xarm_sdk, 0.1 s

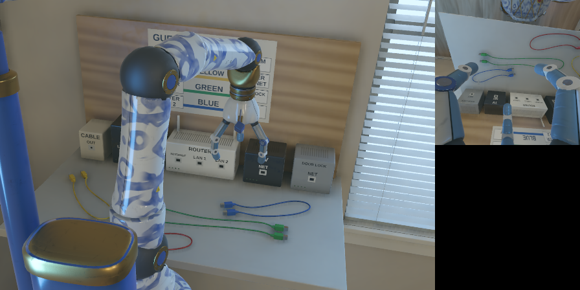R 418 -146 292, 8 0 -100, 43 90 3, 107, tips 0 -64 147, 52 30 147, -52 30 147. Base. Camera -609 -237 848, 87 12 -47, 16 -99 4
arm.set_servo_cartesian([417.7, -146.0, 291.9, 178.3, 4.1, 154.2])
arm.set_gripper_position(640)
arm.move_thumb(0.0, -64.2, 147.0)
arm.move_index(52.2, 30.0, 147.0)
arm.move_middle(-52.2, 30.0, 147.0)
base.move(0.0, 0.0, 0.0)

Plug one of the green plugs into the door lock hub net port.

arm.set_servo_cartesian([442.0, -175.2, 238.8, 177.4, 7.4, 139.6])
arm.set_gripper_position(543)
arm.move_thumb(0.0, -57.2, 147.0)
arm.move_index(43.2, 25.0, 147.0)
arm.move_middle(-43.2, 25.0, 147.0)
base.move(0.0, 0.2, 0.0)
